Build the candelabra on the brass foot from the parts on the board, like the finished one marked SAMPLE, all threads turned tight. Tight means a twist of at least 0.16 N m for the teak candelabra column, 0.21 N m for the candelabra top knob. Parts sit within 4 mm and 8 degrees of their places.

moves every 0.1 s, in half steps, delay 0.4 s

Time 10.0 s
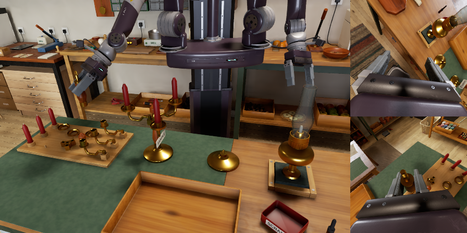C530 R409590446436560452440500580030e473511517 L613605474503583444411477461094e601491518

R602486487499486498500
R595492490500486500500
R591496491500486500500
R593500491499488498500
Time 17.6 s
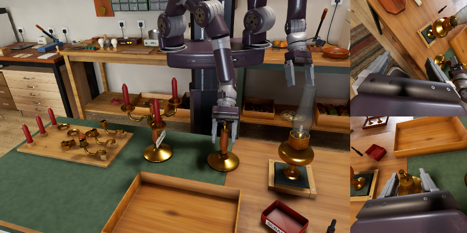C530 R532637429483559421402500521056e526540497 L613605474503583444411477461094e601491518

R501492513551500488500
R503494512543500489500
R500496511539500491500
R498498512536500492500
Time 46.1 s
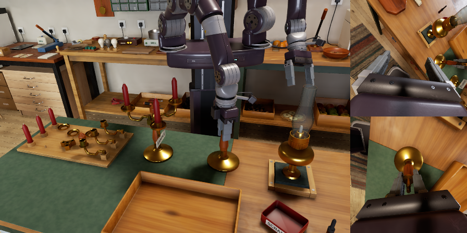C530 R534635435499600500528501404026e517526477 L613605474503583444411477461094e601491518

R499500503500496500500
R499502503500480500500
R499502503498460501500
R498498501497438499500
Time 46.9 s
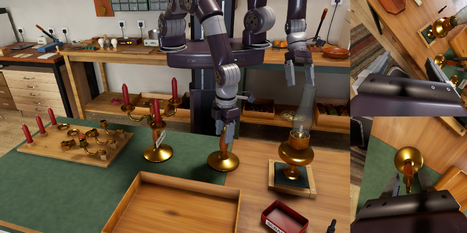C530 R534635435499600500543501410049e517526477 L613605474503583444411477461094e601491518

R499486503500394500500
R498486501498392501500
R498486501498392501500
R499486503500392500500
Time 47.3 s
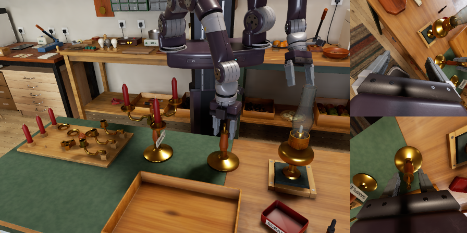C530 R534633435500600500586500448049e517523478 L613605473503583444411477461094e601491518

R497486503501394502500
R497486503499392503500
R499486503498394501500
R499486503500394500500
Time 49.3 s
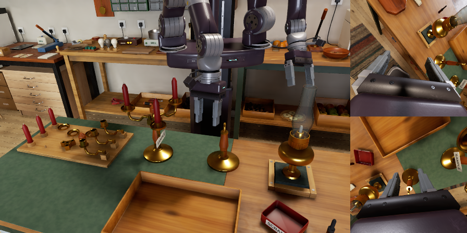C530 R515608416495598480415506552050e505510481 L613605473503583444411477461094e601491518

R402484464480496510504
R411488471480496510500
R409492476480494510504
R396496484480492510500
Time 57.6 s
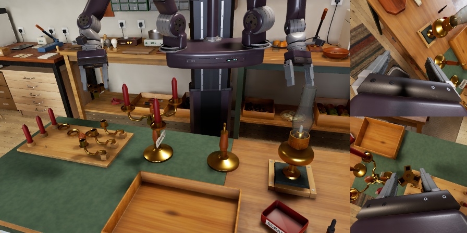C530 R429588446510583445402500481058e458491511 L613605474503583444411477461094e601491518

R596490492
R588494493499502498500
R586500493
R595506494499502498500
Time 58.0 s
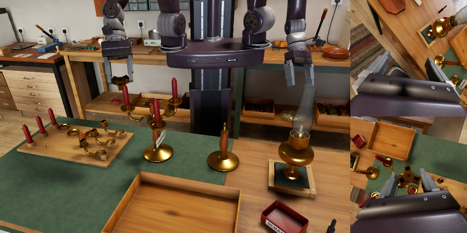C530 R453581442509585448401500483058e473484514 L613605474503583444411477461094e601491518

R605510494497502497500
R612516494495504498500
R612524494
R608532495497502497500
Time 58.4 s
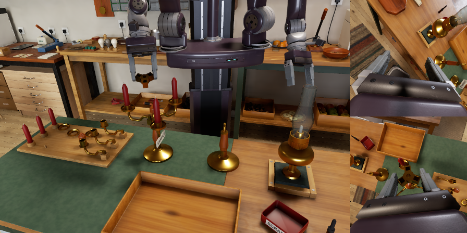C530 R470579440508585448401500485058e482481516 L613605474503583444411477461094e601491518

R602538496494502496500
R587536497492502497500
R573534499495502498500
R575538498495502498500
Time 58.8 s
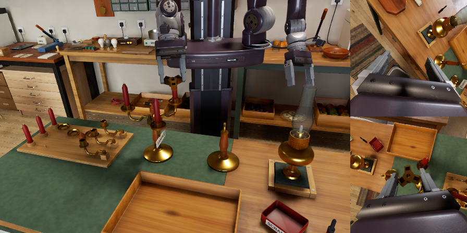C530 R492582438506584446401499488058e491483515 L613605474503583444411477461094e601491518

R587544495490502497500
R595548496488502498500
R601550498486502497500
R601550500481502497500
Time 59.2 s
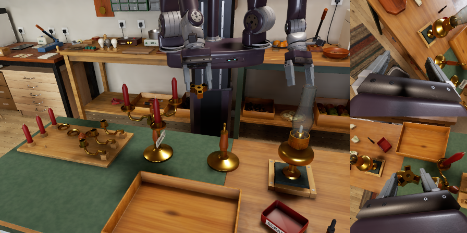C530 R513589437506582443401500490058e499491514 L613605474503583444411477461094e601491518

R601552500479502496500
R596548502477502496500
R588544504477502496500
R568536503480500497500
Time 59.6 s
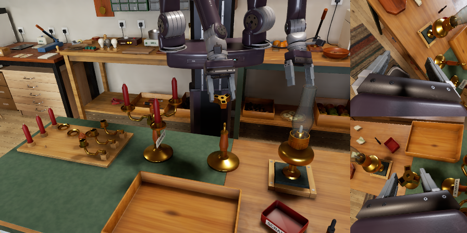C530 R531599436504578438400499492058e509504511 L613605474503583444411477461094e601491518

R546526503487500499500e523552510 Le501496502
R522512502493500499500e508528510
R505504502e501506504
hold
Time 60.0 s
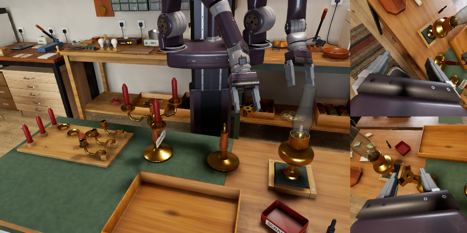C530 R555611435504566425400500495058e522519510 L613605474503583444411477461094e601491518

hold
hold
hold
R496502501
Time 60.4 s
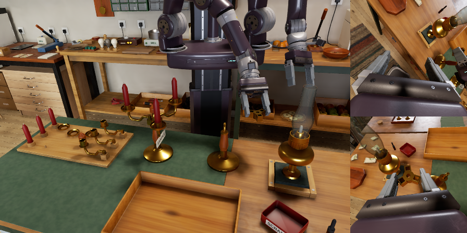C530 R562614435504561420400500495058e526527511 L613605474503583444411477461094e601491518

R494502502
hold
hold
hold
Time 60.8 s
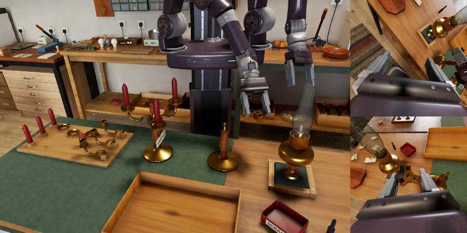C530 R562614435504561421400500495058e526527511 L613605474503583444411477461094e601491518

R475496502
R452492500
R450490499e473476502
R456490498e480476499
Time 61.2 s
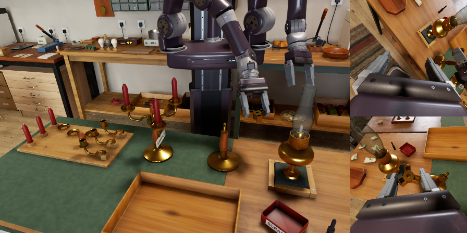C530 R561614435504561421400500495058e526527511 L613605474503583444411477461094e601491518

R461492499498500501500e482478499 Le496498506
R459494499e478482500
R452494498e476480499
R445496498
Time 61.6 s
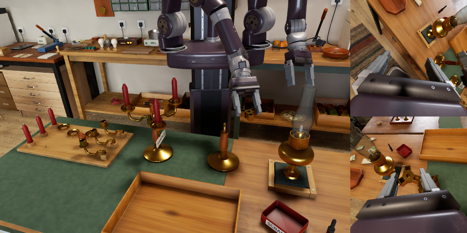C530 R553612435504561421400500495058e521524512 L613605474503583444411477461094e602491518

R448498499
R456500498
R464502497
R474508500
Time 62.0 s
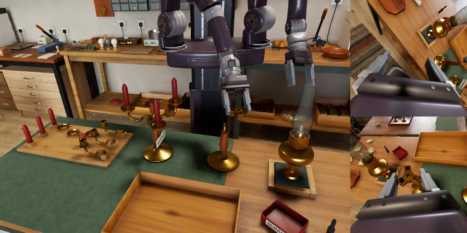C530 R544611435504560420400500494058e517520511 L613605474503583444411477461094e602491518

R485518500
R494530500
R498522501497500499500
hold
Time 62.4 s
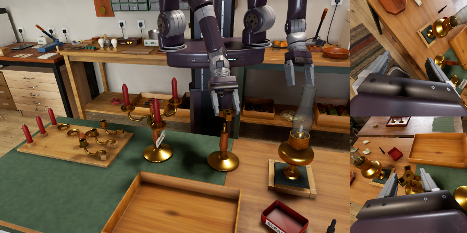C530 R535611434504560420400500495058e511519512 L613605474503583444411477461094e602491518

R499500503
hold
hold
hold
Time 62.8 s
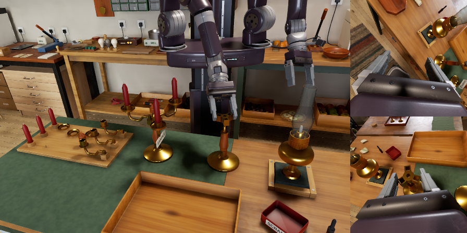C530 R534615434504560420400500495058e511523511 L613605474503583444411477461094e602491518

R500504500
R501508502503500501500
R501508502e503496492
R499508503e505496491
R498510501e505498491
R498510501e505500491
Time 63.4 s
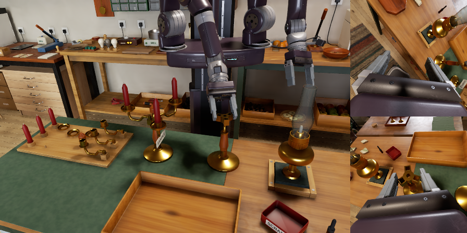C530 R534615434504560420400500495058e511523511 L613605474503583444411477461094e602491518

R499510503e505498491
R499512503e507500491 Le496496501
R498510501e505500491 Le495496504
R498512501e505500491 Le493496505
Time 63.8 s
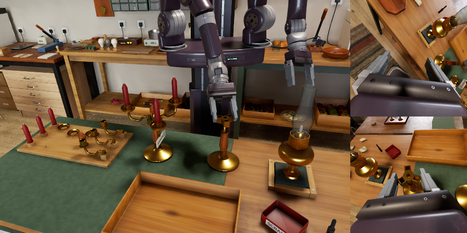C530 R534617434504561421400500495058e512523509 L613605474503583444411477461094e602491517

R499512503e505500491
R499510503e505500491 Le495496504
R497512503e503502497
R498512501e501504497
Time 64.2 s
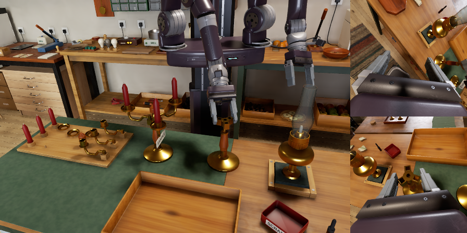C530 R534619434504561421400500495058e514524507 L613605474503583444411477461094e602491517

R498512501e501504497
R498510501e502504499
R498510501e500504500
R498510501e502504499
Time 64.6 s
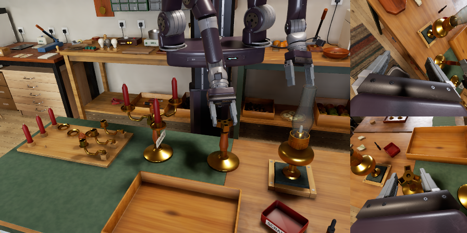C530 R534622434504561421400500495058e515525505 L613605474503583444411477461094e602491518

R498510501e503504497
R498510501
hold
hold
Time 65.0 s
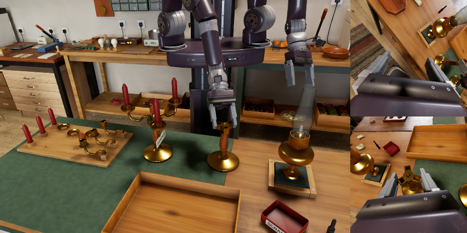C530 R534624434504561421400500495058e516527504 L613605474503583444411477461094e601491518

hold
R500502500500500500514
hold
hold
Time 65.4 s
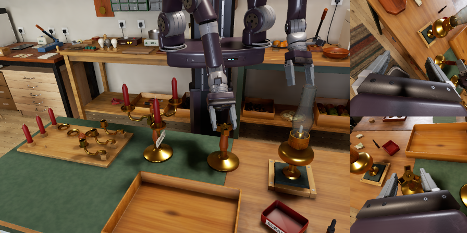C530 R534625434504561421400500495058e516528504 L613605474503583444411477461094e601491518

hold
R496488506
R496462512
R483440517501506497500
R463424521505514491500
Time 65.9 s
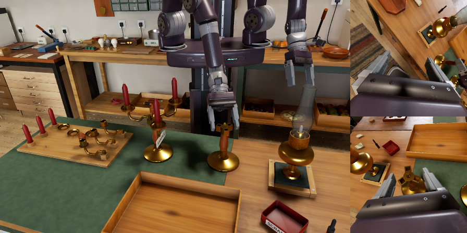C530 R534625434504561421400500495072e516528503 L613605474503583444411477461094e601491518

R440418522508522488500
R422420521512530487500
R411428521514532486494
R401434522514534486500
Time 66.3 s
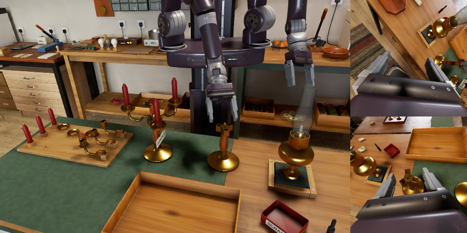C530 R532616436503562421400501498072e514521507 L613605474503583444411477461094e601491518

R402442524514532486496
R408452524513528488500
R416462521511526489496
R423468518509524490500
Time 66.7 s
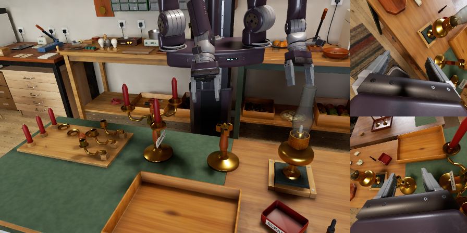C530 R516598441494568427402511519066e504504516 L613605474502583444411477461094e601491518

R417468518510526492495
R404466524511528489500
R402470524513528488500
R416478521511526489500
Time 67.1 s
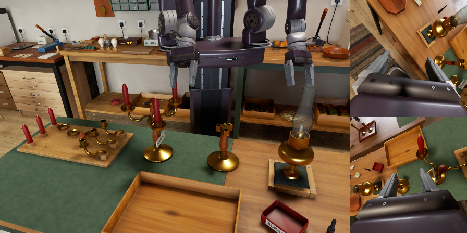C530 R497588446487575435410518539058e495492524 L613605474503583444411477461094e601491518

R426486519510522492500
R433490516509520494497
R443494514507518495500
R456498513507514495500
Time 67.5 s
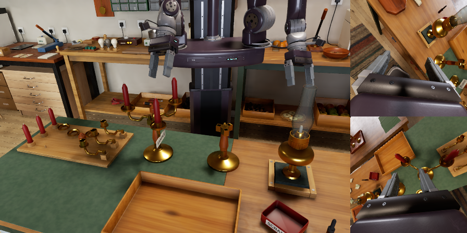C530 R478580450482581444421522557053e490482528 L613605474503583444411477461094e601491518

R462498513507512495500
R461498511506512493500
R451498513506514493500
R438498516507518491500
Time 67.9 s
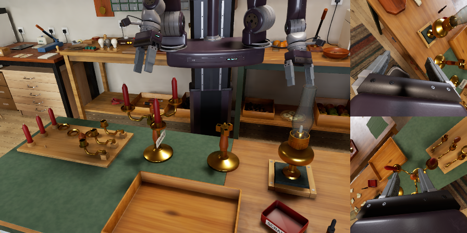C530 R465577453480585451430523568050e487476525 L613605474503583444411477461094e601491518

R419508519510524487500
R402522520513530484500
R398542520515534483500
R403562515514536486500
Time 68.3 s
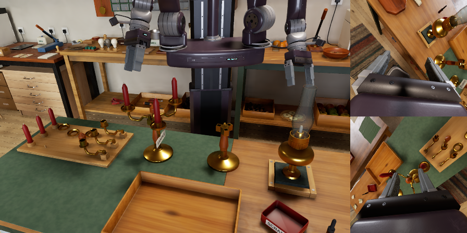C530 R455576456479588457439523576050e484475525 L613605474503583444411477461094e601491518

R418570511513532488500
R437566510511524491500
R449568508510522492500
R449574508510524492500
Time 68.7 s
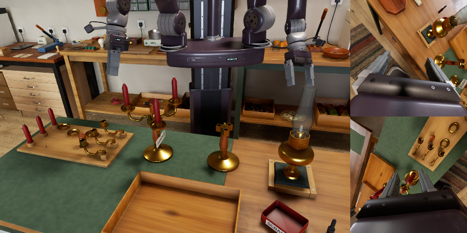C530 R435582460482594470461521589050e475478518 L613605474503583444411477461094e601491518

R445584507509526490500
R438592508511526489500
R435598509511526489500
R434598512511528489500
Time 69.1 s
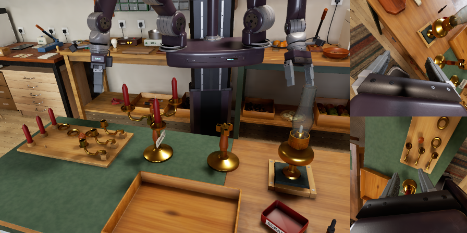C530 R422597461486597481480516597050e461487507 L613605474503583444411477461094e601491518

R437596515511526489500
R441590515510524492500
R451576513509520494500
R465556510505514496500
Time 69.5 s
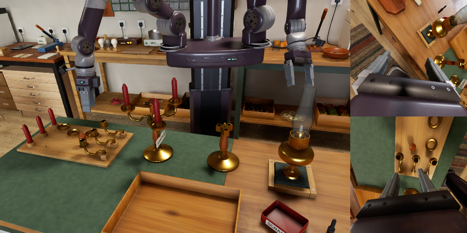C530 R408617462492599491501509600050e446503498 L613605474503583444411477461094e601491518

R481534506502508499500
R493514505
R499502503501502502500
hold
